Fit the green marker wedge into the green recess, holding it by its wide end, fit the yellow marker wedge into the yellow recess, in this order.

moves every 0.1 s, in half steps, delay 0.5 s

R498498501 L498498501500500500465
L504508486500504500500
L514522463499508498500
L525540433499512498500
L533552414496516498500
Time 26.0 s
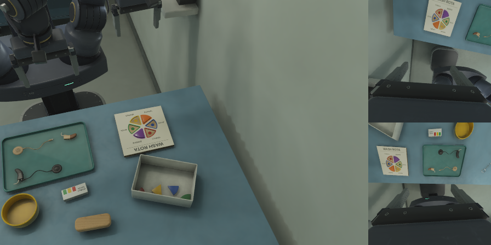C555 R434652381500600500410500456110e366604417 L484651434500600500410500456110e457602507

L538560402496520498500
L541560402496520498500
L541560399496520498500
L541560399493520498500
L540562395493522498500
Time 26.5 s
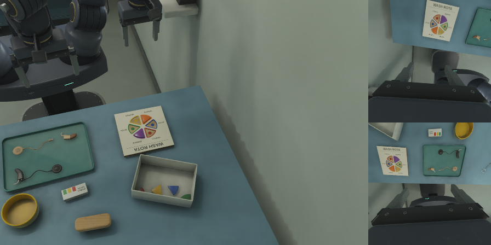C555 R435652381500600500410500456110e366605417 L488657425500600500407500462075e460602501

L540562397493522498500
L540562397496522498500
L542562396496520498500
L540562395494520499500
L541558399493520498500
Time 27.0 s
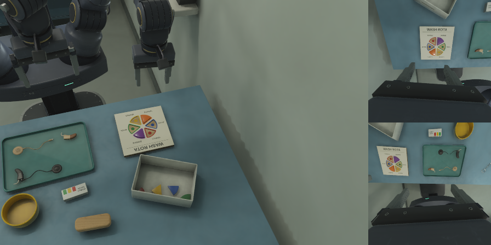C555 R435652381500600500410500456110e366604417 L499673398500600496402500480075e471606476

L541558399493522498500
L538556402496520498500
L531548421496516498500
L522538438496512498500
L515520462497508500500
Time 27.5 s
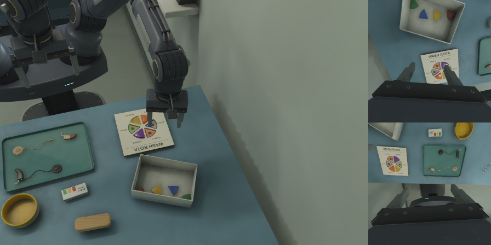C555 R435652381500600500410500456110e366604417 L509690372499600493400499498075e480621451

L505510481
hold
L497496503499500498500
hold
hold
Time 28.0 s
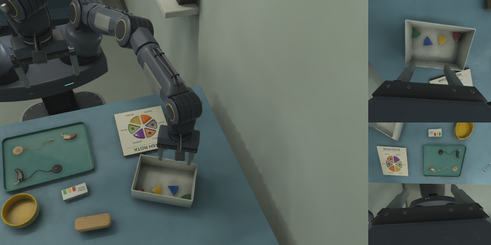C555 R435652381500600500410500456110e365604417 L518702351498600490401500513075e482647428

hold
hold
hold
L495496504
hold
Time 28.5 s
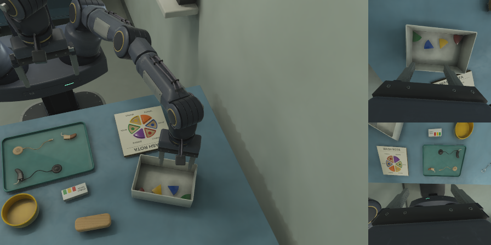C555 R435652381500600500410500456110e365604417 L518703349498599490401500514075e481654423

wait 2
L497522505504500499500
L496546508510502500500
L497560513514502499500
L499552514513500497500
L495530517509496498500
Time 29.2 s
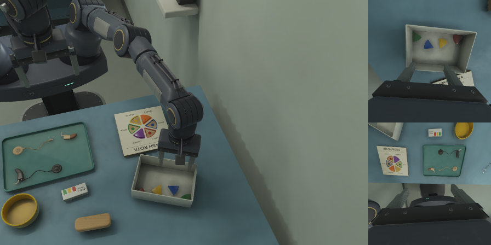C555 R435652381500600500410500456110e365604417 L518703349498599490401500514075e481653424

L490510519504492499500
L483502524502486499500
L480502526500482500500
L479502528500480500500
L479502528500480500500
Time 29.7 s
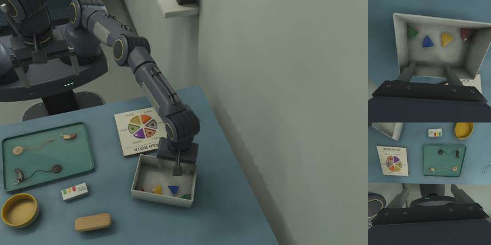C555 R435652381500600500410500456110e365604417 L518714351500600499401500514075e480659421

L479502525500482500500
L481502524500484500500
L484502518500488500500
L489502514500490500500
hold
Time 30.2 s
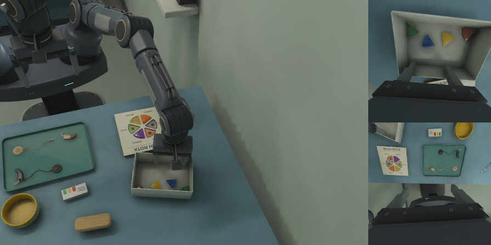C555 R435652381500600500410500456110e365604417 L514714357500600500400500500075e482647428

hold
hold
L499492498500500500460
L502482493499500498460
L509480477493502495460
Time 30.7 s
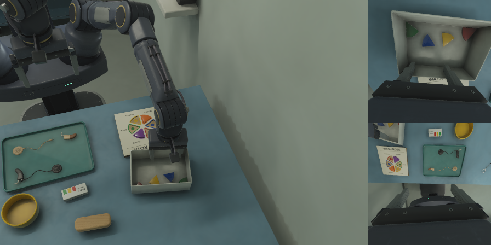C555 R435652381500600500410500456110e366604417 L511714362500600500401500488075e482639433

L515488459490502490500
L522492448486500489460
L527492444484500487460
L536492450484502487460
L537494454486502489465
L535494464487500490500
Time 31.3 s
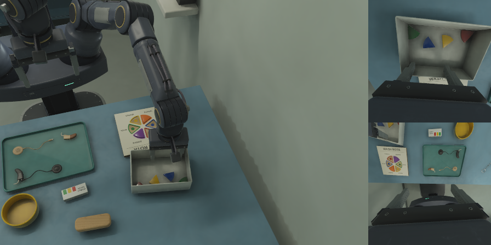C555 R435652381500600500410500456110e366604417 L512712360501600498401501488071e482640432

L525496474491500492500
L514496489
L505498496
hold
hold
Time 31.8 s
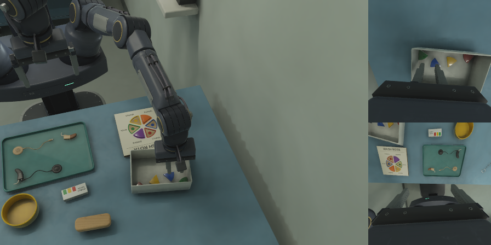C555 R435652381500600500410500456110e365604417 L520711346511598486401509489020e480648426

hold
L502510499
L507524496
L509534495
L509532495
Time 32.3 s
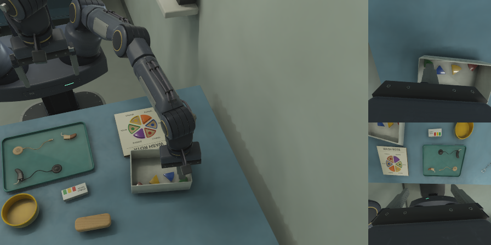C555 R435652381500600500410500456110e365604417 L524710343514597482401512488000e480653423

L509524498
L510514502
L504510505
L500508503
L497506503
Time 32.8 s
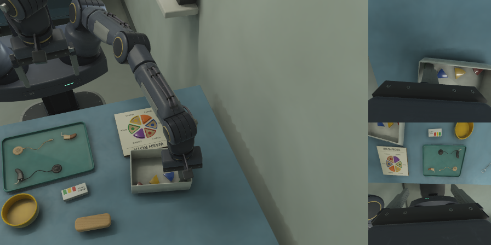C555 R435652381500600500410500456110e365604417 L526716341514597482401512488000e480657422

hold
hold
L482504500500500500532
L469502500
L470500498
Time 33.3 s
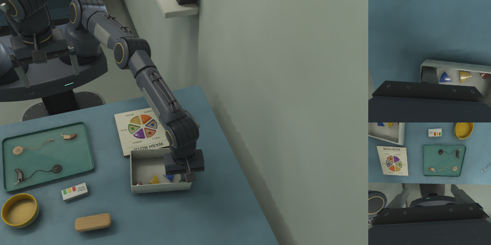C555 R435652381500600500410500456110e365604417 L527719341514597482401512488000e481662421

L486500501
hold
hold
hold
hold
hold
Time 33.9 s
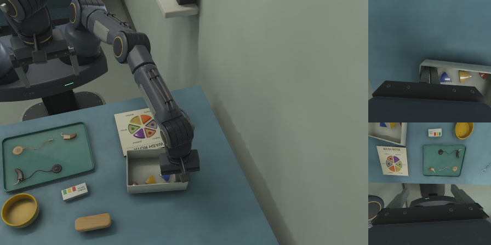C555 R435652381500600500410500456110e366604417 L524719341514597482401512488010e480657422

L497500503500500500511
L496486501
L491472502500498500500
L489470506501480504500
L487478513503462510500
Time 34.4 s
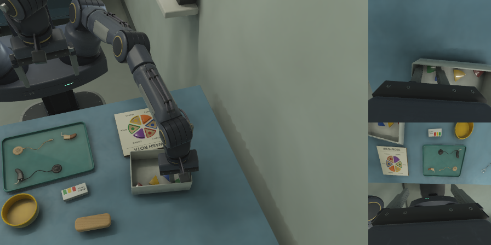C555 R435652381500600500410500456110e365604417 L523719341514597482401512488032e480656422

L486486517504448515500
L482484520504442515500
L483486517503448513500
L487488513500462510500
L492494509499480506500
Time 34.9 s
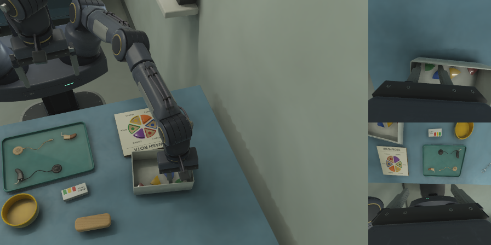C555 R435652381500600500410500456110e366604417 L522715341514598483402511483043e479655422

hold
hold
L497498503500500500500
hold
hold
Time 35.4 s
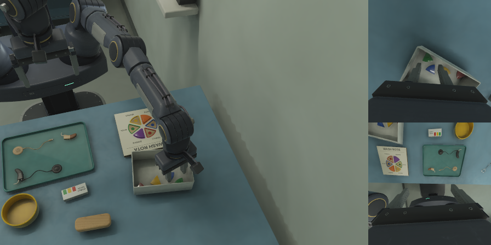C555 R435652381500600500410500456110e365604417 L519712344508599490418501443043e478659419

L501508502500494500504
L504518499499490498500
L506524501499490498500
L503522503499494498500
L500522503
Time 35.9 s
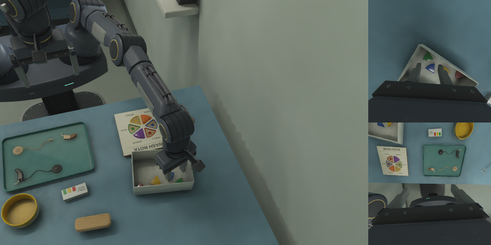C555 R435652381500600500410500456110e365604417 L519711345507599490420500440043e478658420

L500522503
L500520503
L500514503
L500504500
L501500502
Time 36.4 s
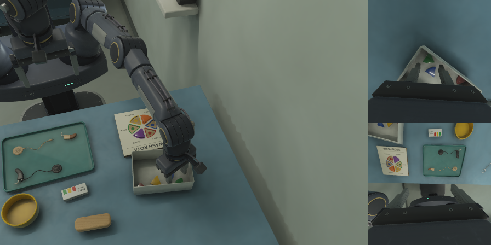C555 R435652381500600500410500456110e365604417 L520716344508599490423500436047e478660420

L501498502
hold
hold
hold
L497498503500500500480
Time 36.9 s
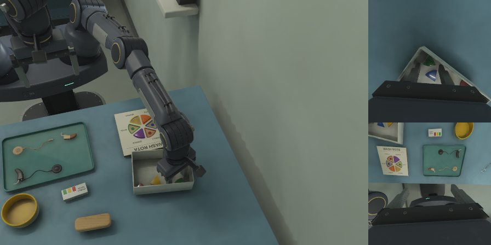C555 R435652381500600500410500456110e365604417 L521720344508599490424500435047e479661420

hold
hold
hold
hold
hold
L497498503500500500492
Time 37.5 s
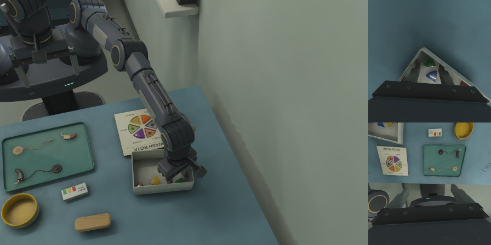C555 R435652381500600500410500456110e365604417 L521720344508599490424500435047e479662419

hold
hold
hold
L497468503497500500500
L497438505496498498500
L490406513499490498500
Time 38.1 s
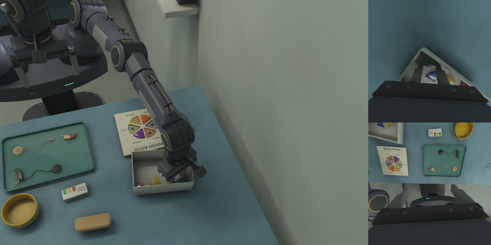C555 R435652381500600500410500456110e365604417 L521720344508599491424500435033e479663419

L481402524503480500500
L473432533503468503500
L467472542504462505500
L466496546505458506500e504434543
L460500549504454507500
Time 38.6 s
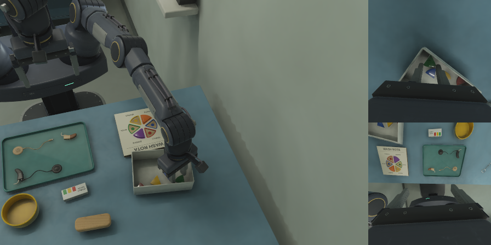C555 R435652381500600500410500456110e365604417 L521712344509599489424500435033e479659420

L450500562504440507500
L439500573502424509500
L432500579503418510500
L432506579502420512500
L436526576502432509500
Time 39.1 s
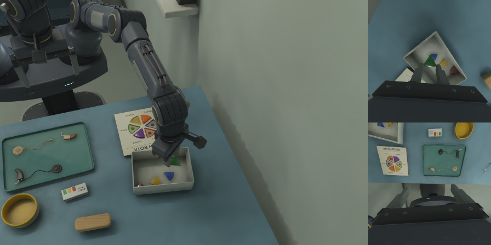C555 R435652381500600500410500456110e365604417 L514701353508600495448500415033e477642427

L445542566499450506500
L461544547500470503500
L476534527500486500500
L487518513
L495504504500500500500
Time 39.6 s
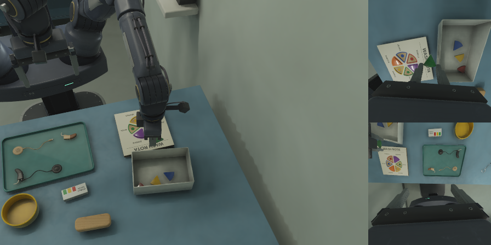C555 R435652381500600500410500456110e366604417 L499703372502600500511499401033e474623442

hold
hold
hold
hold
hold
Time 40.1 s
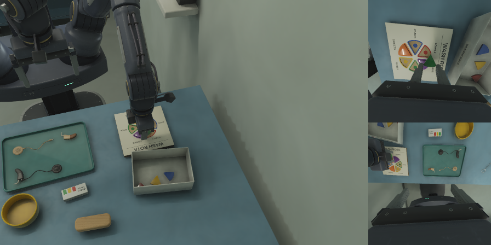C555 R435652381500600500410500456110e366604417 L491711381500600500531500405033e471617448

hold
hold
L498500501
L500500500
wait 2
L494498502
L480502511
L464506522
L450510531
L448510532
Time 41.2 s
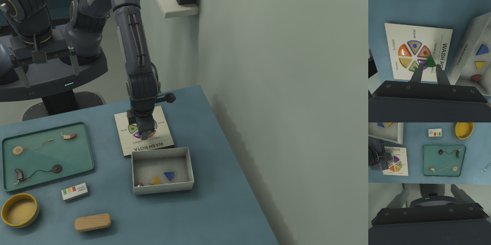C555 R435652381500600500410500456110e366604417 L492712380500600500530500405033e471617447

L456514525
L468514518
L483514511
L492512506
L500508503
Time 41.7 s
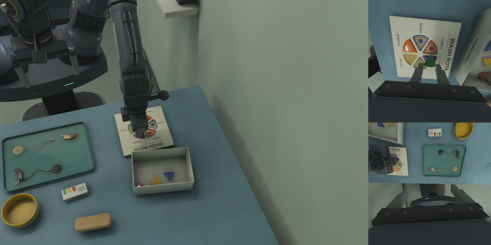C555 R435652381500600500410500456110e366604417 L485713384500600500530500405033e469615450

L501506502
L504502502
L505502503
L503502503
L498502501
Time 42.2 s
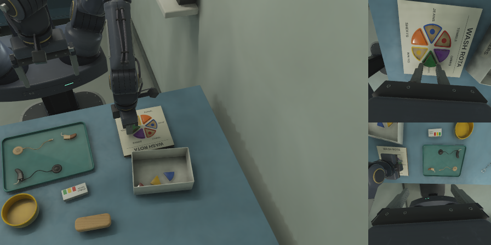C555 R435652381500600500410500456110e366604417 L479717388500600500530500405033e467613451

L497502500
L497502500
L498502501
L498500501
hold
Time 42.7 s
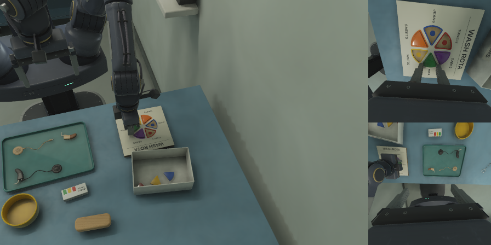C555 R435652381500600500410500456110e366604417 L480718388500600500530500405033e468613451

hold
L498498501500500500510
hold
hold
hold
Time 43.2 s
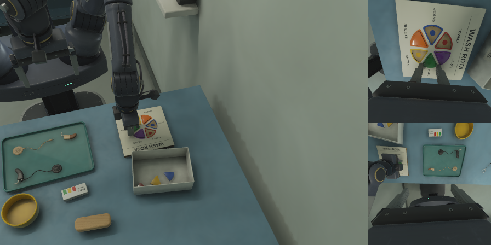C555 R435652381500600500410500456110e366604417 L480719388500600500530500405033e468614450

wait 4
L502470496500496500500
L506440485500492500500
L515416465498480501500
L527416444498466501500
L544442415498444504500
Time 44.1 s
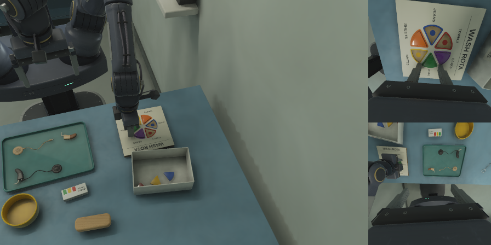C555 R435652381500600500410500456110e366604417 L480719388500600500530500405043e468614450

L552482396497428505500
R497500500 L559504382495418507500e515582402
L559506382494416505500e517596404
L551504401494428502500
L543504416493440501500
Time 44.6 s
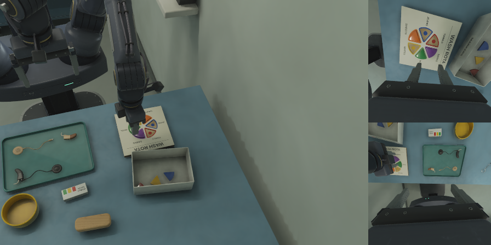C555 R435652381500600500410500456110e366604417 L484703379499600499547500412043e466613451

L537504426493448501500
L532504438493456501500
L523504455492466499500
L512502477494482499500
hold
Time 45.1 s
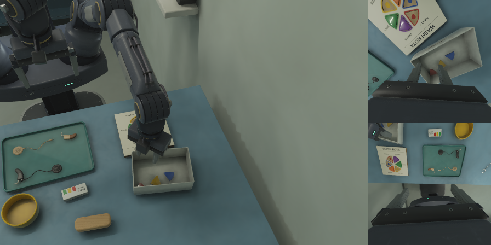C555 R434652381500600500410500456110e365604417 L498702352496600494592501460043e469632429

hold
hold
hold
hold
hold
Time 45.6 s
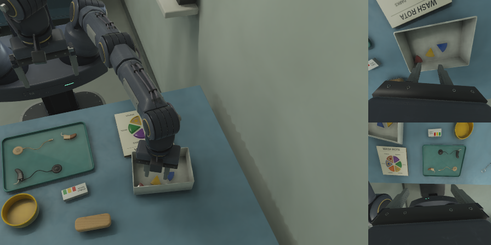C555 R434652381500600500410500456110e365604417 L504703339498599488599500489043e471655417

L497498505
hold
L497498505
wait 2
L498516504
L498534504503500500500
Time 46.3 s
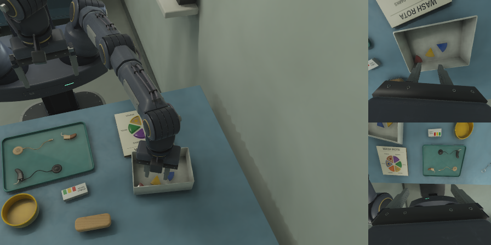C555 R434652381500600500410500456110e365604417 L504703340498599488599500489043e471656416

L500550503504500499500
L500560503
L498554504502500499500
L498540504
L498526501
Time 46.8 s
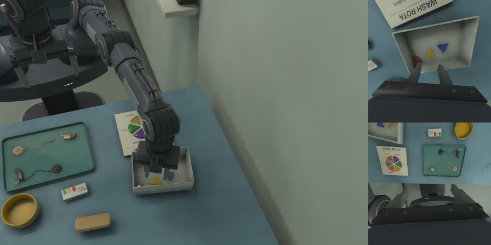C555 R434652381500600500410500456110e365604417 L504706340498599488599500489043e471654417

L497516500
L496506498
L496500498
hold
L498498501
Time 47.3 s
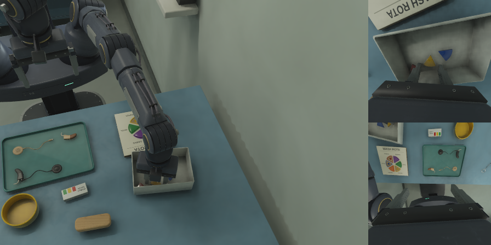C555 R434652381500600500410500456110e365604417 L504718340499600491599500489043e471656416

hold
hold
L497498503500500500484
hold
hold
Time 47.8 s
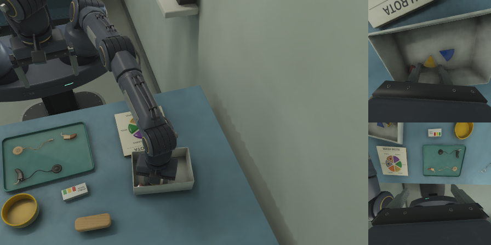C555 R434652381500600500410500456110e365604417 L504720339499600490599500489043e471658416

hold
hold
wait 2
L498498501500500500492
hold
hold
